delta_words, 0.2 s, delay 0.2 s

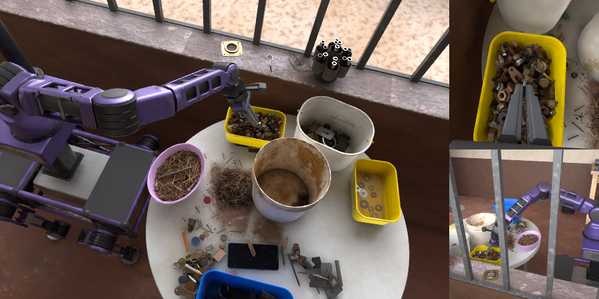R 134 965 643, 45 89 -7, -17 1 -99, 4. Camera 1042, 3 88 48, 100 -3 0

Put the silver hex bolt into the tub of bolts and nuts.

R down 3 close 4
